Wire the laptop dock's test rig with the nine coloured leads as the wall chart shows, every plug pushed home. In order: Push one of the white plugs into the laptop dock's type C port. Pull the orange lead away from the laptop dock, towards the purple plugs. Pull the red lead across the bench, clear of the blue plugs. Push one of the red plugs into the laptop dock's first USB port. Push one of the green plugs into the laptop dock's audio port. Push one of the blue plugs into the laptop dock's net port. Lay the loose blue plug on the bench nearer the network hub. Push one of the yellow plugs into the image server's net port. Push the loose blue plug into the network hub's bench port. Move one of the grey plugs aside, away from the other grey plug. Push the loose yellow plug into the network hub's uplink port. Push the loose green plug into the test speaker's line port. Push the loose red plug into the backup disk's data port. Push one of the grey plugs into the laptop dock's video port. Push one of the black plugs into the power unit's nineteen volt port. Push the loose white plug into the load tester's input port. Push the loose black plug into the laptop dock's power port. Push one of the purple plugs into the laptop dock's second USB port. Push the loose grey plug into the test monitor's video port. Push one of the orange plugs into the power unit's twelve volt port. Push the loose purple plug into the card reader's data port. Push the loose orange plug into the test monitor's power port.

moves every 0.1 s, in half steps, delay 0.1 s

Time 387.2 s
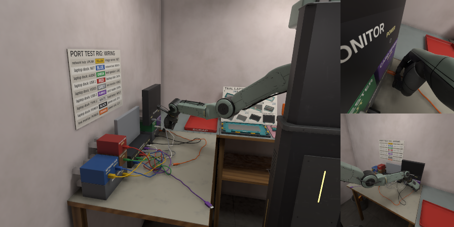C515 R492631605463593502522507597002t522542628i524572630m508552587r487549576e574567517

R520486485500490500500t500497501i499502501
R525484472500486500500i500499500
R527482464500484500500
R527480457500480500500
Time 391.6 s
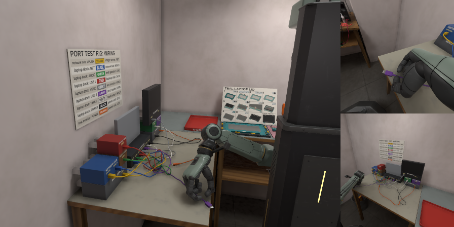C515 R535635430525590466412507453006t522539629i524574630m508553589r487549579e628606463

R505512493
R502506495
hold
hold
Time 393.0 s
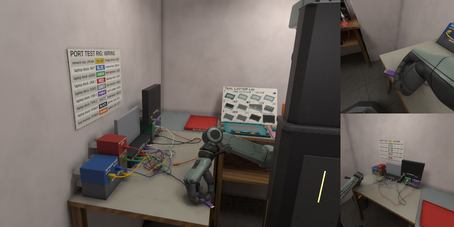C515 R536637429526590466412507453000t522546629i525565631m508553589r487549579e629606463

Rt500503498m500500497r500500497
Rt500504498i501495498m500500496
Ri501495497m500500496r500500496
Rm500500496r500500497
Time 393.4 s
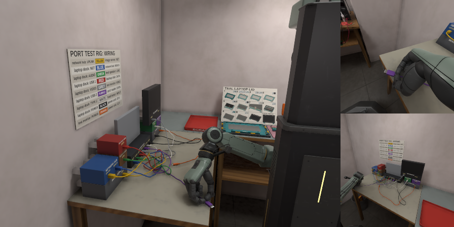C515 R536637429526590466412507453000t523546629i525564631m508553585r487549576e629606463

Rm500500496r500500497
R500496500m500500496r500500497
R500492500m500500496r500501497
R500486500m500500496r500501497
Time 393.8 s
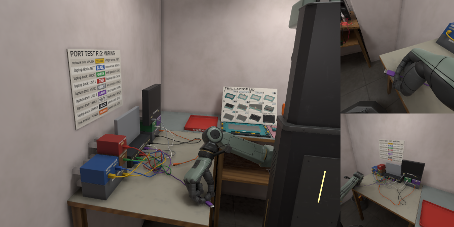C515 R536636429526590466412507453000t522546629i525564631m508553579r487549571e629606463

R500478500
R500472500m500501497r500501497
R500472500
R500476500
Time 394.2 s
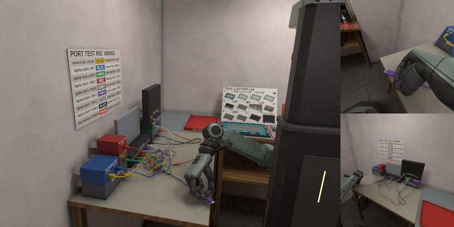C515 R536630429525591466412507453000t522546629i525564631m508554576r487551568e627606463

R500482500
R500488500
R500494500
hold
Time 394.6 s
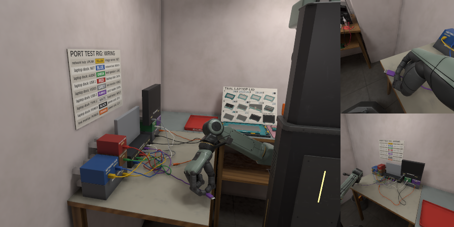C515 R536628429525591466412507453000t522546629i525564631m508554576r487551568e627606463

hold
R499486508495502496500
R497470521488506493500
R496446540478512490500
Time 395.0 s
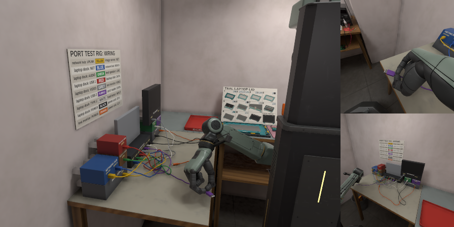C515 R536624431527588461411507455000t522546629i525564631m508554576r487551568e625606464

R493424556471518487500t501505497r500501499
R490412568469522486500t501506497i501494497
R487412573469524486500t501507496i501493496
R485414574468526488500t501508496i501492496
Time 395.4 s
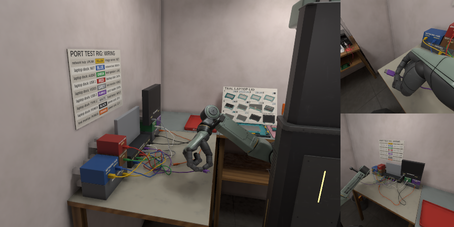C515 R534606444526574438405506468000t522546629i525564631m508554576r487552567e618605468

R486416577470528489500t501509495i502491495
R488420582473528492500t501510495i502490494
R487424588476528496500
R491432594480528496500
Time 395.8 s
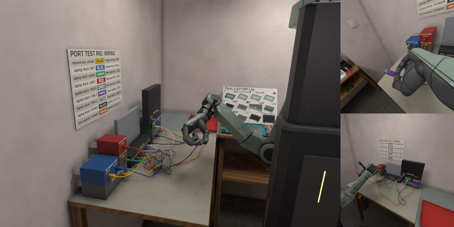C515 R530587461514558420401507488000t522546629i525564631m508554576r487552567e613603476

R495440601484526497500
R497446606487526499500
R502448610489526500500
R507452612491528500500
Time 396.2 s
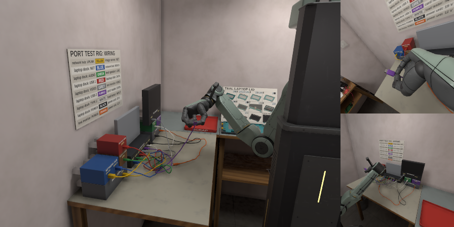C515 R529573487495549413401507510000t522546629i525564631m508554576r487552567e610600487

R511458614496530500500
R517464615500530500500
R522466614500530500500
R521468616503532499500
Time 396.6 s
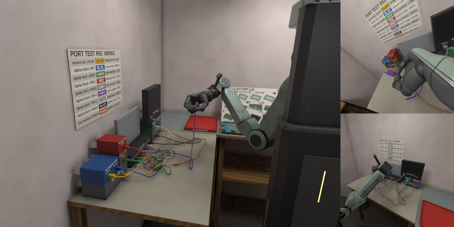C515 R532566510477547415405507530000t522546629i525564631m508554576r487552567e611597498

R521472616505534498500
R521478616506536496500
R522482614509540495500
R520486614511542494500
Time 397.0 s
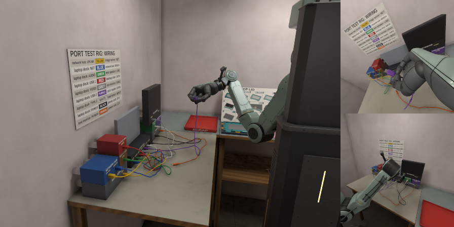C515 R536561536456552426417508555000t522546629i525564631m508554576r487552567e614593508

R518490613513542490500
R516494612512544488500
R513498610513546486500
R509504604514548484500
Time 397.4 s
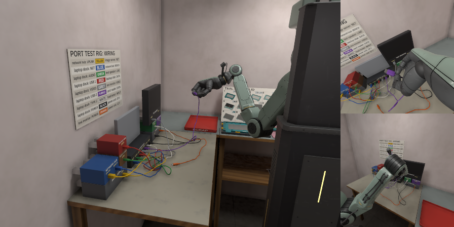C515 R539560561441561448439508579000t522546629i525564631m508554576r487552567e615590515

R506508601513548480500
R500512598512550477500
R495518596512550477500
R489524589510548478500
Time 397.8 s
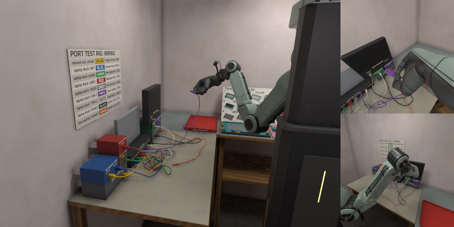C515 R540564587438576479477508597000t522546629i525564631m508554576r487552567e610586519

R482532580506546476500
R472546569505544478500
R461558559505542478500
R453568552503538479500
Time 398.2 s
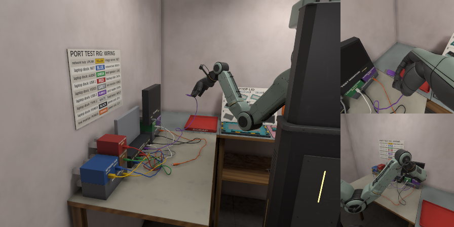C515 R535573601446584496506508599000t522546629i525564631m508554576r487552567e601583519

R446576544501534483500
R442580527501522487500
R439580510500510489500
R433586494500506489500
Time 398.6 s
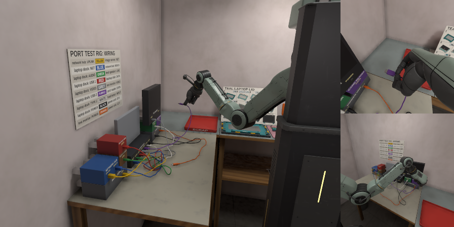C515 R523591608455589503523509597000t522546629i525564631m508554576r487552567e592580517

R423592486499508488500
R418590483498506490500
R418582483497504492500
R431560487
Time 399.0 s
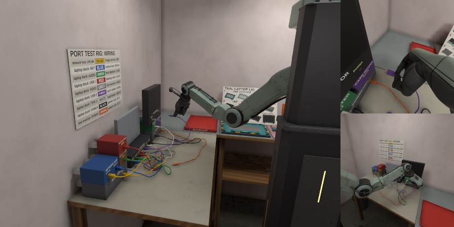C515 R506610606462592502528510596000t522546629i525564631m508554576r487552567e583575515

R447538492
R465520495
R480508500
R491504500500500500500t501508497i502491494
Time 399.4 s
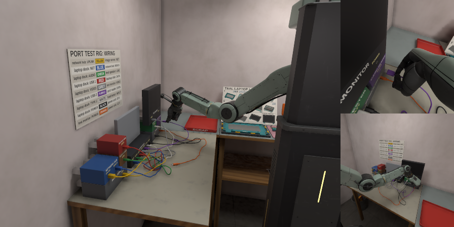C515 R498616605462593502528509596000t522546629i525564631m508554576r487552567e578571515

R496500498t500505498i501493496
Rt500504498i501494496
hold
hold
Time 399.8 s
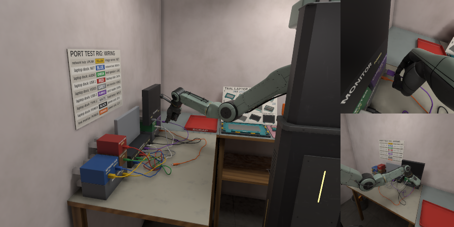C515 R498616605462593502528510596000t522546629i525564631m508554576r487552567e577570515

R496498500500498500500
R490498502499494497500
R488496503
R488498501498498499500
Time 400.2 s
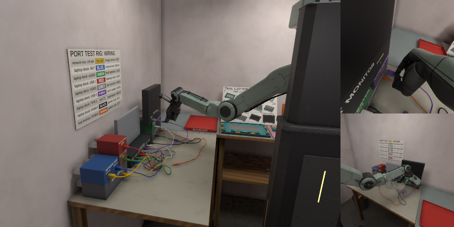C515 R495615605463593500526510596000t522546629i525564631m508554576r487552567e576568517

R487500501
R486498502
R490498502
Rt501505498i501493495
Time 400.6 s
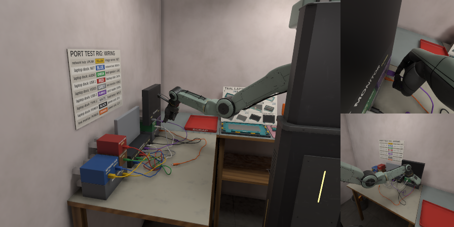C515 R494615606463593499526511596000t521546629i525564631m508554576r487552567e574566518

Rt501506498
Rt502507497i502491494
Rt502509496i503489493m500500501r500500501
R489496500501502503500t503516491i504483488m500500502
R480494500502504505500t503523485i502478484m500500501
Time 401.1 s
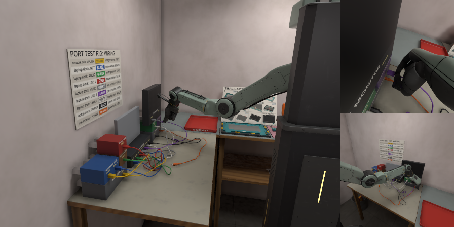C515 R495615606463593500527511596000t522546629i530564631m508554577r487552568e575566518

R473494497
R475498498t507523485i504477483m500500499
R477498498
R482500501499500502500r500500499
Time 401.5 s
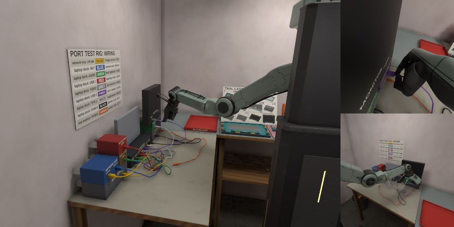C515 R492615606462592501528510596000t518547629i525565631m508554576r487552568e573564518

hold
R482498501
hold
hold
R491498500t507521487i505479485r500500501
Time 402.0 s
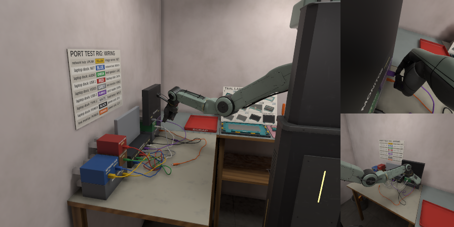C515 R492615606461592501528511595000t518547629i525565631m508554576r487552567e573564518

R498500499500500500500t505511493i502489492m500500502r500498505
R500500500t504498499i500503498m500499509r500500508
Rt504492500i499509499m500499511r500498510
R502494496t503491501i499510500r500498508
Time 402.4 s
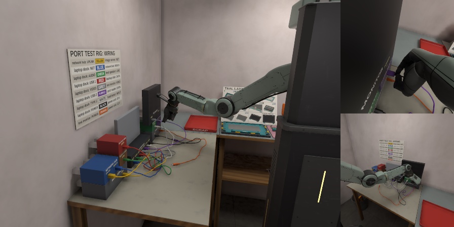C515 R492615606461592501528511595000t522544628i525568630m508553584r487550576e573565517

R510492493i499509501m500499504
R518490475502498501500t500498500i500503500m500500502
R525488454501494503500i500499500m500500502
R529490439501490503500
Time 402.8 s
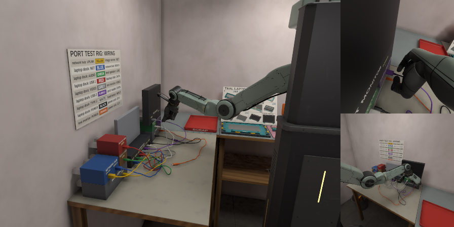C515 R494613602461592501527510596007t522538628i524576630m508552589r487548580e578573513

R530494426501488503500
R528498416500488504500
R528504405500484504500
R534508393498482504500
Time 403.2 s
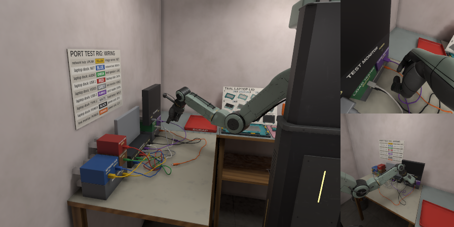C515 R501611585458591499518509598006t522538628i524574630m508552590r487548580e588587501

R535514385498480504500
R534516382499480502500
R530520382499480502500
R527524383499480502500
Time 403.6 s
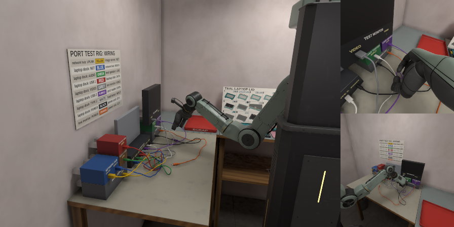C515 R509615556456590493502509600006t522538628i524574630m508552590r487548580e602598485

R527526383500480500500
R526526380500480500500
R526528382500480500500
R524530382501480498500
